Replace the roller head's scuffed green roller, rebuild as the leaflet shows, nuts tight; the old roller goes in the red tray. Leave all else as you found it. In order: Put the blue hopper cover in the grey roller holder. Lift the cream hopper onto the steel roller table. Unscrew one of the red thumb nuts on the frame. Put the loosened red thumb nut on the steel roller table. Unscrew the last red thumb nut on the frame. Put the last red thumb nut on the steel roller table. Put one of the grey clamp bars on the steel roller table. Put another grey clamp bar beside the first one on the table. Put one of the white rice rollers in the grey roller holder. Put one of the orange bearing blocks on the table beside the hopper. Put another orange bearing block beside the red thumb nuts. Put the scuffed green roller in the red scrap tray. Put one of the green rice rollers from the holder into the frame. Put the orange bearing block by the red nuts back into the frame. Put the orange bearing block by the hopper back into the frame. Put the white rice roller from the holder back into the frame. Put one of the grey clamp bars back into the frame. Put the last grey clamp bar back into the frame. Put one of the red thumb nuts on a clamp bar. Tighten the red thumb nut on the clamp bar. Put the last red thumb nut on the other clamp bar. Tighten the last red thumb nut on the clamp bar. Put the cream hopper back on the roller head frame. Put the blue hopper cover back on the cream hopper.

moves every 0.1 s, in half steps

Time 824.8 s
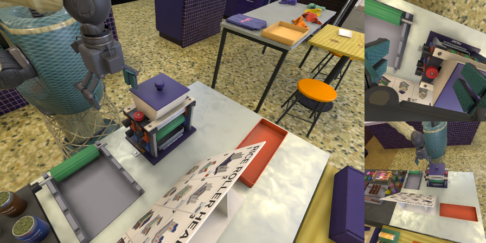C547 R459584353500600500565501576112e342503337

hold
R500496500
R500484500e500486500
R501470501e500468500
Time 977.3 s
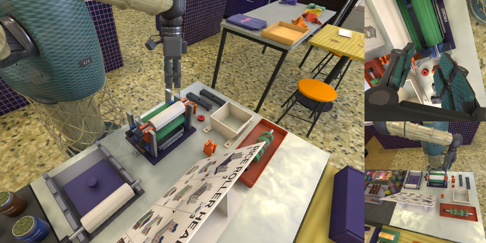C547 R499594388503597475485525596044e419503321

R556494532510534499500e543510533
R556498532510534499500e540510531
R549514528510534499500e539516526
R543530525510534496500e536520518
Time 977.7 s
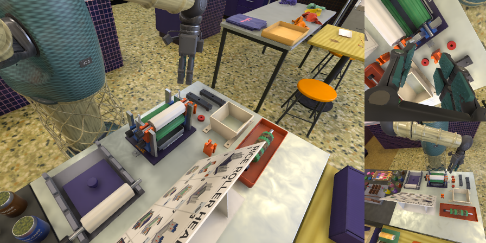C547 R512594396497599483514517597044e428505328

R531546518510534496500e530524508
R520556512510536496500e523526500
R513564507509536495500e518530496
R513564507509534495500
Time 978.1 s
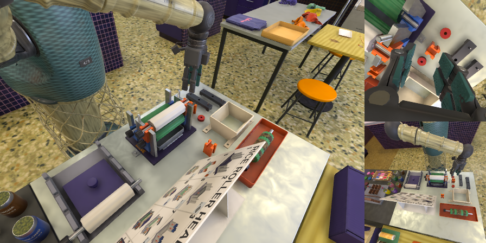C547 R518606399496599491540510591044e434511329

R513562507509534495500
R513560507509534495500e514526495
R510558507509532495500e513526493
R506554503506528494500e509520495
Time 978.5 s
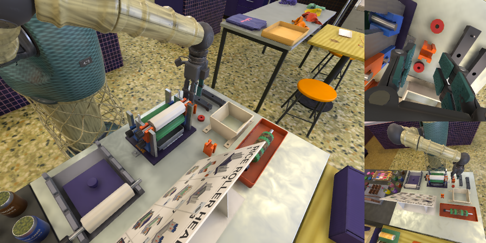C547 R520618401498600497559504580044e437516328

R501530501504516496500
hold
R500498500
R500500500500500500500
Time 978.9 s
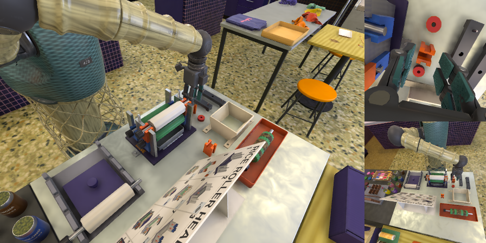C547 R521623401500600500567500574044e438518327

R501506501
R501532501
R501558501e520526503
R501554499e517526500
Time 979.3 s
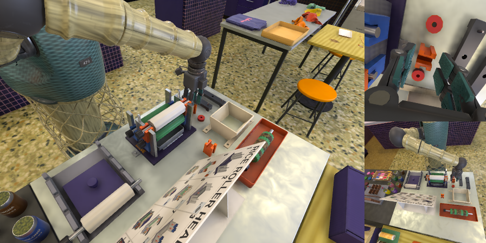C547 R521630401500600500568501574044e440521328

R500530500e508514500
R497510500e503506500
R499502501
hold
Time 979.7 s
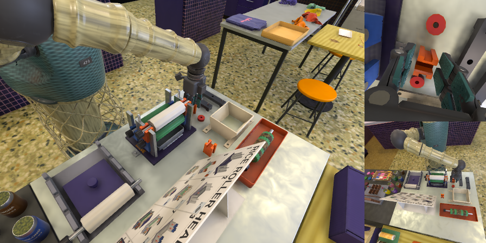C547 R521634401500600500568500574044e441523328

R501500499500500500460
R500498500500500500460
R500498500500500500460
R500500500500500500470
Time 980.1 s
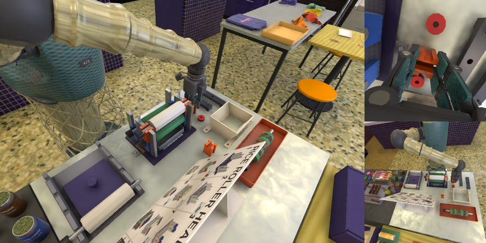C547 R521634401500600500567500574029e441523328

R500500500
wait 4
R499492501
R499480501
R494452497e482476495
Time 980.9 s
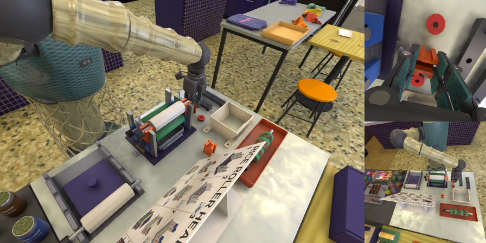C547 R521632401500600500568500574029e440521328

R489426494e471466490
R480410491e459456486
R476406490e455454485
R475404488e452454485
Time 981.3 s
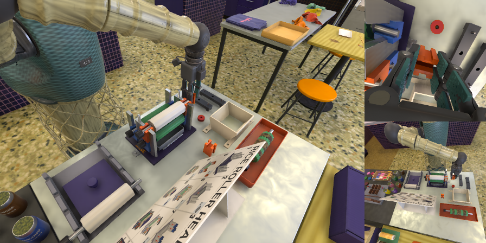C547 R517614399500600500568500574029e432513325

R472402488e451456486
R471404487e449458488
R469406485e449462488
R458418479e444466479
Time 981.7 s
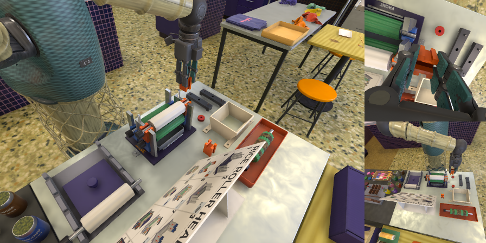C547 R511594396500600500567500574029e421503322

R447440473e440472472
R448490475e455492471
R459538481e478510474
R480550488499502501500e496514484
